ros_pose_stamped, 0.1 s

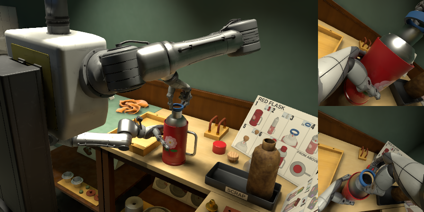R 548 -80 282, 2 6 -100, 96 -27 0, 52, tips 13 16 134, 26 86 135, 7 84 135, -11 47 60. L 549 -73 101, 19 -92 -34, -98 -20 0, 104, tips 9 11 132, 25 -111 134, 7 -111 136, -11 -109 132. Base. Camera -387 -760 752, 71 59 -38, 65 -76 3
right_pose: {position: {x: 0.5485, y: -0.0800, z: 0.2816}, orientation: {x: -0.795, y: -0.606, z: -0.027, w: 0.020}}
right_gripper: {position: 0.0523}
right_thumb: {thumb_x: 0.0130, thumb_y: 0.0165, thumb_z: 0.1341}
right_index: {index_x: 0.0263, index_y: 0.0859, index_z: 0.1353}
right_middle: {middle_x: 0.0067, middle_y: 0.0842, middle_z: 0.1347}
right_ring: {ring_x: -0.0111, ring_y: 0.0466, ring_z: 0.0602}
left_pose: {position: {x: 0.5490, y: -0.0728, z: 0.1010}, orientation: {x: 0.635, y: -0.517, z: 0.445, w: 0.362}}
left_gripper: {position: 0.1037}
left_thumb: {thumb_x: 0.0086, thumb_y: 0.0115, thumb_z: 0.1321}
left_index: {index_x: 0.0255, index_y: -0.1108, index_z: 0.1343}
left_middle: {middle_x: 0.0072, middle_y: -0.1106, middle_z: 0.1357}
left_ring: {ring_x: -0.0105, ring_y: -0.1092, ring_z: 0.1317}
base: {forward: 0.0000, left: 0.0000, turn_left: 0.000}

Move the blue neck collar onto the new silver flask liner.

right_pose: {position: {x: 0.5482, y: -0.0790, z: 0.2818}, orientation: {x: -0.792, y: -0.609, z: -0.027, w: 0.020}}
right_gripper: {position: 0.0373}
right_thumb: {thumb_x: 0.0180, thumb_y: 0.0632, thumb_z: 0.1178}
right_index: {index_x: 0.0231, index_y: 0.0593, index_z: 0.1294}
right_middle: {middle_x: 0.0061, middle_y: 0.0619, middle_z: 0.1271}
right_ring: {ring_x: -0.0110, ring_y: 0.0458, ring_z: 0.0608}
left_pose: {position: {x: 0.5493, y: -0.0729, z: 0.1006}, orientation: {x: 0.635, y: -0.518, z: 0.445, w: 0.360}}
left_gripper: {position: 0.0910}
left_thumb: {thumb_x: 0.0076, thumb_y: -0.0295, thumb_z: 0.1331}
left_index: {index_x: 0.0232, index_y: -0.0732, index_z: 0.1363}
left_middle: {middle_x: 0.0052, middle_y: -0.0907, middle_z: 0.1351}
left_ring: {ring_x: -0.0105, ring_y: -0.1002, ring_z: 0.1329}
base: {forward: 0.0000, left: 0.0001, turn_left: 0.000}
